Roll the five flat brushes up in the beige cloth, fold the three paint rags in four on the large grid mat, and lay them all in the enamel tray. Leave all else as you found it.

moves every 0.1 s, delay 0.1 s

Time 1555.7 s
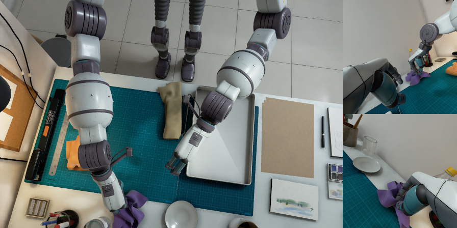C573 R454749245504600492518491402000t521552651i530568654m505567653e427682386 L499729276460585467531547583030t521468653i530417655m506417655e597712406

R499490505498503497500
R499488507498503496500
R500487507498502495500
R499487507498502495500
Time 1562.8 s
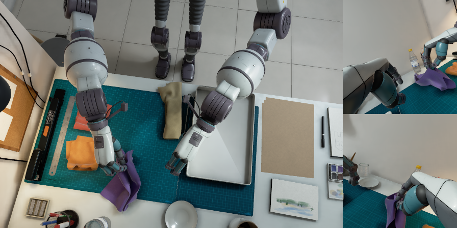C573 R454733274531590470489472405000t521552652i530569654m505567653e410709424 L499729276460585467531547583030t521468653i530417655m506417655e597712406

hold
hold
hold
hold
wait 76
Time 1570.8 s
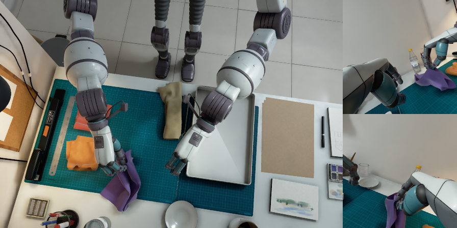C573 R454733274531590470489472405000t521552652i530569654m506566653e410709424 L499729276460585467531547583030t521468653i530417655m506417655e597712406

hold
hold
hold
hold
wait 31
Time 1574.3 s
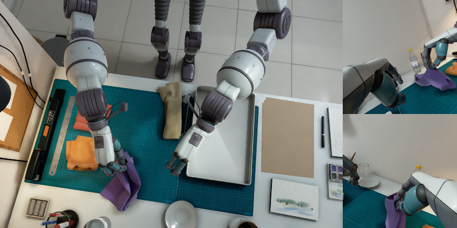C573 R454733274531590470489472405000t521552652i530569654m506566653e410709424 L499729276460585467531547583030t521468653i530417655m506417655e597712406

hold
hold
hold
hold
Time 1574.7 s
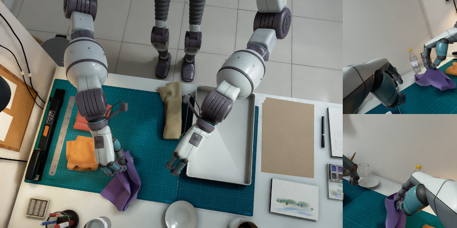C573 R454733274531590470489472405000t521552652i530569654m506566653e410709424 L499729276460585467531547583030t521468653i530417655m506417655e597712406

hold
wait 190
R502500500503502499500 L501500503501498501500
R505499499506503497500 L501500507502496502500i500499500m500499500
R507498498507504496500 L501500509502496502500
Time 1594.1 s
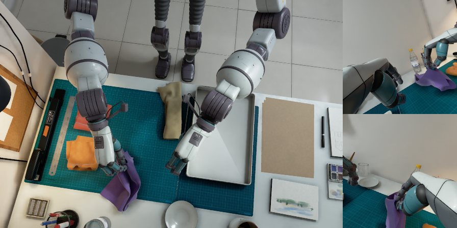C573 R455733274532591472487475404000t521552652i530569654m506566653e410709424 L499729277459585467529546584030t521468653i530417655m506417655e597713407

R506499498506504497500 L501500508503496503500
R505500498506504497500 L502500507503496503500
R505499498507503497500 L501500507503496503500t500501500
R506498498507503497500 L501499507502496502500
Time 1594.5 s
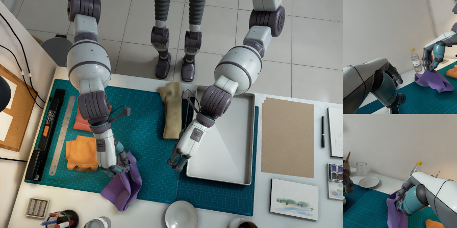C573 R457733273535591479480485403000t521552652i530569654m506566653e414709420 L500729280458585468522544587031t521467653i530416655m506416655e594716412

R506499499507504497500 L501500508502496502500
R506500499507504497500 L501500508503496502500
R505499498507504497500 L502500508503495503500i500499500m500499500
R506499498507504497500 L501500508503495503500
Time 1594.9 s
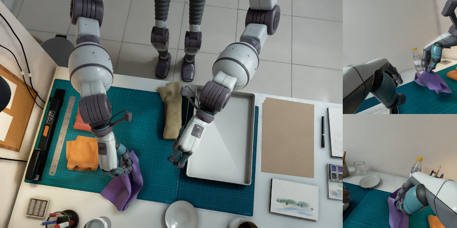C573 R460732273538591486475496403000t521552652i530569654m506566653e417708416 L500729283457585469516541590032t521468653i530416655m506416655e592719416

R505500499507504496500 L501501508503496502500
R505499499506504496500 L501500507502496502500
R505499499505504496500 L499501507502496503500t501501500
R505500499505504497500 L499502507502496504500
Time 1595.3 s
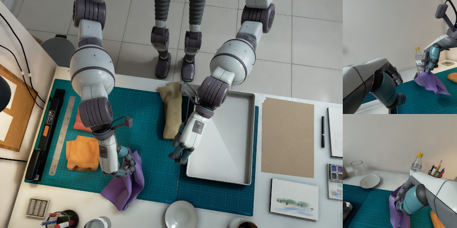C573 R462732273542590491470505405000t521552652i530569654m506566653e420706413 L501729286455584469509539592032t521468653i530415655m506415655e588722421

R504499499505504497500 L500501506502496504500
R505499499505504496500 L499502506502496503500
R506500499505505496500 L499501506502495503500i500499500m500499500
R505500500505505496500e502496494 L500502506502495503500
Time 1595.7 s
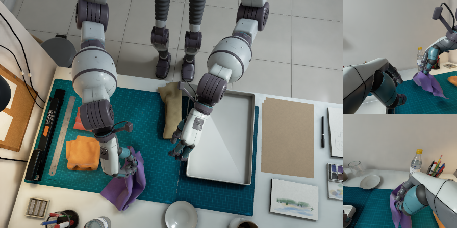C573 R464732272547588495465513407000t521552652i530569654m506566653e423706410 L500729289453582469502536593033t522469653i530415655m506415655e584725426

R505500500505504497500e497494493 L499502507502496504500
R504500499505504497500e496492493 L499501506502496504500
R505500499506504496500e498493493 L499502507502496503500t500501500
R505498499505505496500e501495493 L499501506501496503500e495503509
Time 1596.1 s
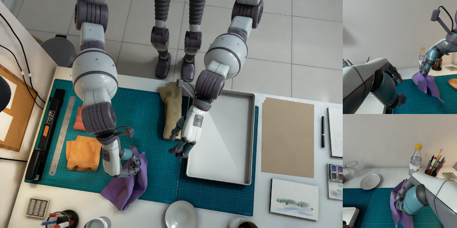C573 R467732272552586499460523412000t521552652i530569654m506566653e423704408 L500730292450581468493533594034t522469653i530414655m506414655e580727431

R505500500505505496500e503497495 L499502507502496503500e500503507
R506500500505504496500e502497494 L500502506502495503500e501502506
R505499499505504496500e500494494 L500501506502496503500e500501506
Re499496496 L500501504501497502500e500501504
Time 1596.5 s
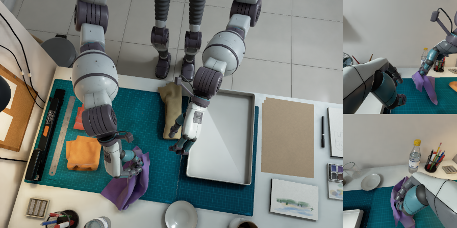C573 R469732272557582501456532416000t521552652i530569654m506566653e424702405 L500730294448579467486530594035t521470653i530414655m506414655e578728434

Le500500501
hold
L500500499
hold
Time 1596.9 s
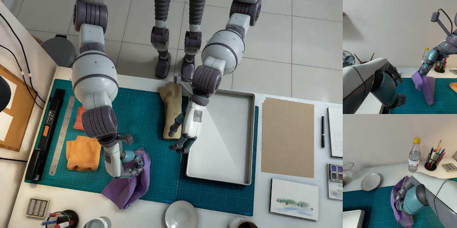C573 R470732272558582502455534418000t521552652i530569654m506566653e424701404 L499731295448579467484529594035t521470653i530414655m506414655e578729435

hold
hold
hold
hold
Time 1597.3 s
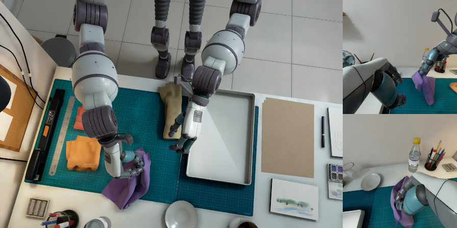C573 R470732272558582502455534418000t521552652i530569654m506566653e424701404 L499731295448579467484529594035t521470653i530414655m506414655e578729435

hold
hold
hold
hold
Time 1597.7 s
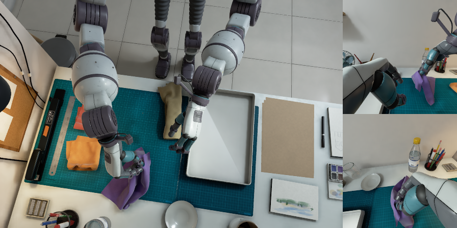C573 R470732272558582502455534418000t521552652i530569654m506566653e424701404 L499730295448579467484529594035t521470653i530414655m506414655e578729435

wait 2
R501500500 L498503501500495503500e494503506
R503500500 L497507502500490506500t500501500i500499500m500499500e487505512
R504500500 L496509503501487507500e482506515
R503499499 L496508502501487506500e480505514
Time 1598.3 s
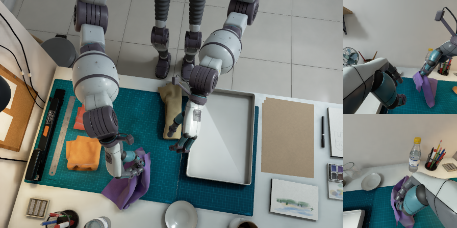C573 R471732272558582502455534418000t521552652i530569654m506566653e424701404 L499732295447576462474528593036t521470653i530414655m506414655e576730437

R503500499e498497498 L496508502500487506500t500501500i500499499m500499499e480504513
R504502499e495496498 L496509502500487506500e480504513
R503501499 L496509502500487506500t500502500i500498500m500498500e480503512
R504500500 L496510502501487506500e481503510
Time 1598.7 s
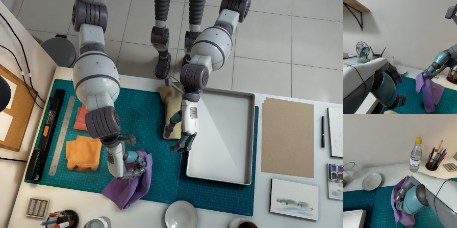C573 R472732272558582502455534417000t521552652i530569654m506566653e423700403 L498735295448571453455523586038t521471653i530413654m506413654e569731442

R504499500 L495510500500488505500t500501500e484502505
R504500500 L494510497499490504500e488501501
R503499499 L494510496499491504500e490499498
R503500499 L493511496499491504500e491499496
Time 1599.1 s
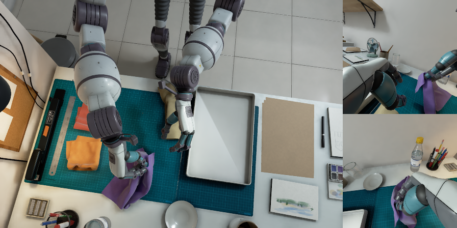C573 R473732272558582502455534418000t521552652i530569654m506566653e424700403 L496739295450568446442520579040t521472653i530411655m506412655e562732445

R503501499 L493511496499490503500e492499494
L494512496499490503500e493499493
R502500500 L494511496499491503500e494498491
R503499500 L494510495499491504500e495498490
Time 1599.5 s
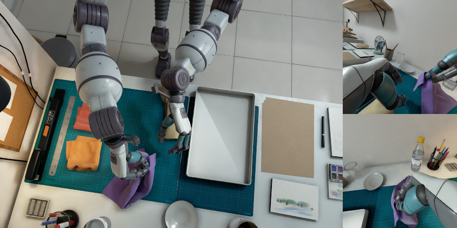C573 R474732272558582502455534418000t521552652i530569654m506566653e425700403 L493744292455564438429517569040t521472653i530411655m506412655e559732443

R504500500e498498498 L493511496499491504500e496498488
Re494496497 L494511496499492503500e497497488
R500500499 L496506497500495502500e498498491
Le499499496
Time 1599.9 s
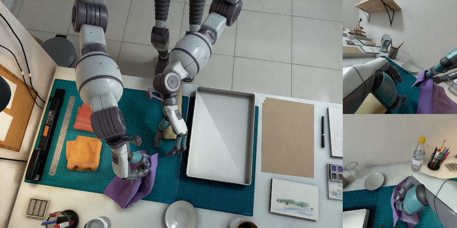C573 R476732271558582502455534417000t521552652i530569654m506566653e424699402 L491748290460561432421514560040t521472653i530411655m506412655e558731438

hold
R501499500
R501499500
hold
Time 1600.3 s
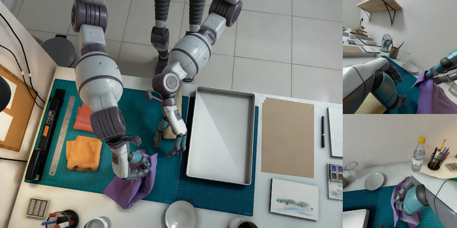C573 R476732271558582502455534417000t521552652i530569654m506566653e423699402 L491748290460561432420514559040t521472653i530411655m506412655e557730437

L500501500
L500501500
hold
hold
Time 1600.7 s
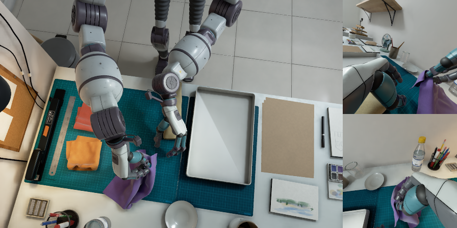C573 R476732271558582502455534417000t521552652i530569654m506566653e423699402 L491748290460561432421514559040t521472653i530411655m506412655e557730437

hold
hold
hold
hold
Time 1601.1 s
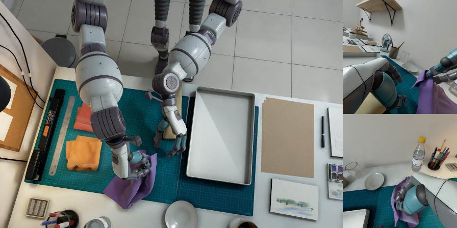C573 R476732271558582502455534417000t521552652i530569654m506566653e423699402 L491748290460561432421513559040t521472653i530411655m506412655e557730437

hold
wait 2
L497500497498498500500t500499500i500501500m500501500e500498494
L495500494497497499500i500502500e500497489
L494500492497497499500t500496499i500503499m500502499e499497487
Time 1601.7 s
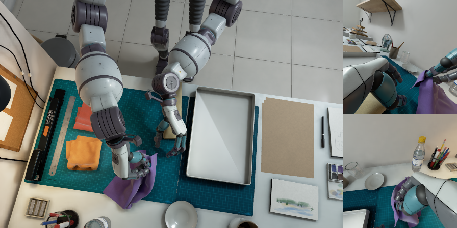C573 R476732271558582502455534417000t521552652i530569654m506566653e423699402 L490748290460561431420514558040t521472653i530412655m506412655e557730437

L494500493497497499500t500499500i500502500m500502500e499497487
L494499493496497499500t500498500i500502500m500501500e499496487
L494499493496498499500t500501500i500500501e499495486
L496499492497498499500t500499500i500501500m500501500e500495486
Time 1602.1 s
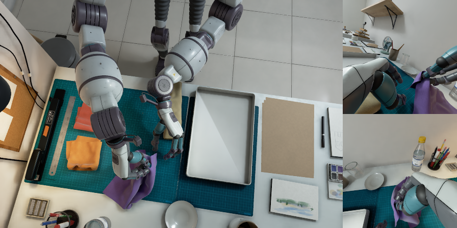C573 R476732271558582502455534418000t521552652i530569654m506566653e423699402 L488748287464558427418517554036t521470653i530414654m506414654e557729431

L497499492498498499500e501496486
L498498491499498500500t500498500i500503499e498496488
L498498491499498499500t500500501i500501500m500501500e495497491
L497497492498498499500t500499500i500502500e492497492
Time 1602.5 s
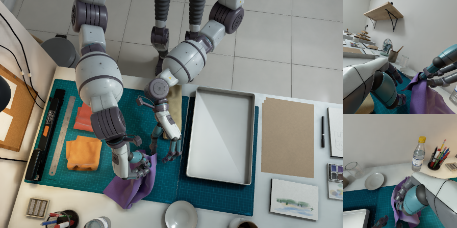C573 R476732271558582502455534418000t521552652i530569654m506566653e423699402 L487747284467555424417521551034t521469653i530415655m506414654e557727426

L497499492498498499500t500496499i500503499m500502499
L497498492498498499500t500499500i500499500m500501500
L498497492498498499500t500501500i500499500m500499500
L498496495t500498500i500501500m500501500
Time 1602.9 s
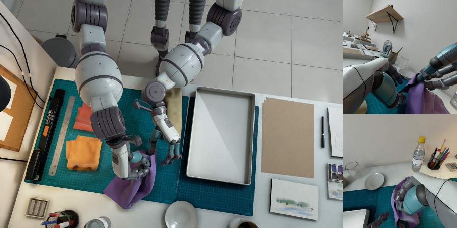C573 R476732271558582502455534417000t521552652i530569654m506566653e423699402 L486746279470554421415523548029t522467653i530418654m506416654e554726423

L499494498t500499500i500500501m500501500
L500493500t500498500i499500500m500501500
L500493500t500496500i500502500m500501500
L499492499t500501500i500501500m500499500
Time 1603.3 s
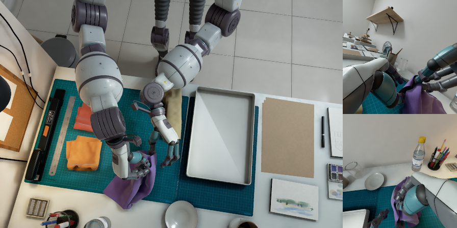C573 R476732271558582502455534417000t521552652i530569654m506566653e423699402 L485744278471553420415524547029t522466653i530417655m506417654e552725422

L499493499t500497500i500503500m500501500
L500495500t500502500i500499500
hold
L500500500
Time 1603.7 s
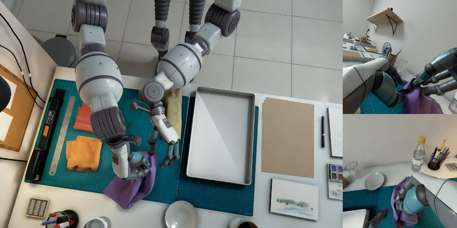C573 R476732271558582502455534417000t521552652i530569654m506566653e423699402 L485741278471553420415524547025t522464653i530419654m506417654e552725421

hold
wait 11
Lt500499500i500501500m500501500
L499499501m500500501
L498498502t500494499i500504499m500501500
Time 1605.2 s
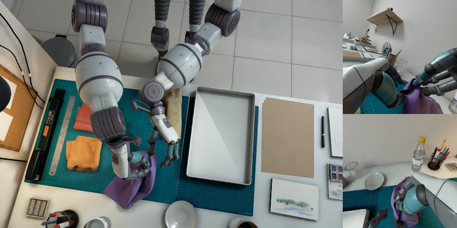C573 R476732271558582502455534417000t521552652i530569654m506566653e423699402 L485741278471553420415524547028t521466653i530418654m506418654e552725421

L498498502t500498500i500502500m500502500
L498499502t500497501i500504501m500506500
L498499502t500498501i500503501m500505500
Lt500496500i500505500m500505500
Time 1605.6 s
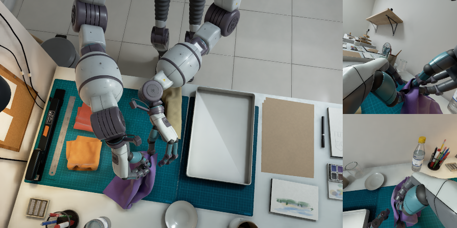C573 R476732271558582502455534417000t521552652i530569654m506566653e423699402 L484741279471553420415524547021t521463653i530421655m506422655e552725422

Lm500502499
L499500501t500493498i500506498m500503499
Lt500498500i500503500m500503500
L499500501t500501500i500500501m500499500
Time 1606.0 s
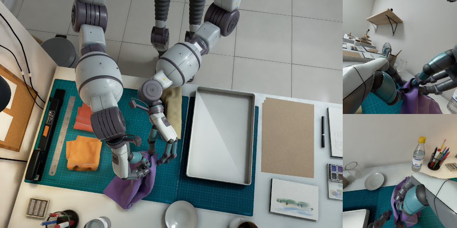C573 R476732271558582502455534417000t521552652i530569654m506566653e423699402 L484741279471553420415524547010t522457652i530428654m506426654e552725422

L499500500t500498500i500501500m501500500
L499500501t500501500i500501500m500501500
L499500501t500497501i500505500m500504501
L499501501t500497500
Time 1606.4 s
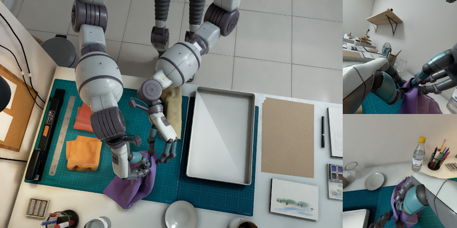C573 R476732271558582502455534417000t521552652i530569654m506566653e423699402 L484741280471553420415524547009t522457653i530428654m506427654e551725422

Lt500496500i500505500m500505500
Lt500495500i500506500m500506500
Li500506500m500506500
Lt500496500i500506499m500505500
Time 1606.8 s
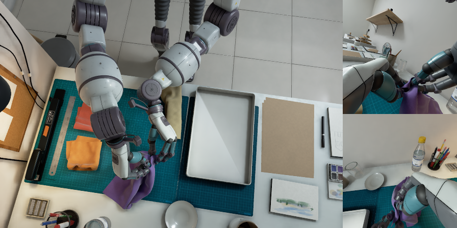C573 R476732271558582502455534417000t521552652i530569654m506566653e423699402 L483741280471553420415524547000t522453653i530434656m506433655e551726422

Lt500494500m500506500
Lt500493499
Lt501493498i499507498m500502499
Lt501487495i499511496m500504497
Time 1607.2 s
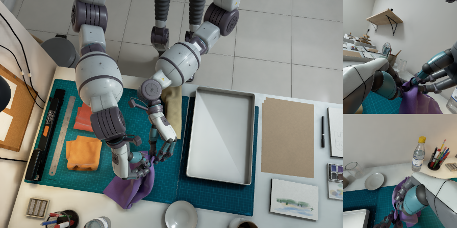C573 R476732271558582502455534417000t521552652i530569654m506566653e423699402 L483741280471553420415524547000t521452655i530435656m506437656e551725422

Lt502482494i499515495m500506497
hold
Lm501505498
Lt502482494m501505497
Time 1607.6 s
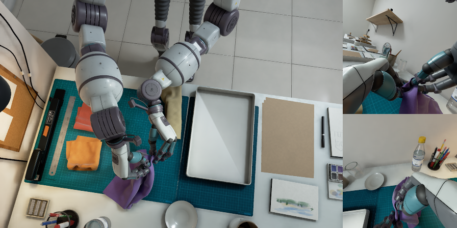C573 R476732271558582502455534417000t521552652i530569654m506566653e423699402 L483741280471553420415524547000t521452654i530437655m505438655e551725422

hold
hold
hold
hold
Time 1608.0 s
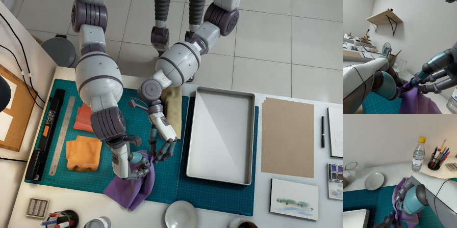C573 R476732271558582502455534417000t521552652i530569654m506566653e423699402 L483741280471553420415524547000t521452654i530437655m506438655e551725422

hold
hold
hold
hold
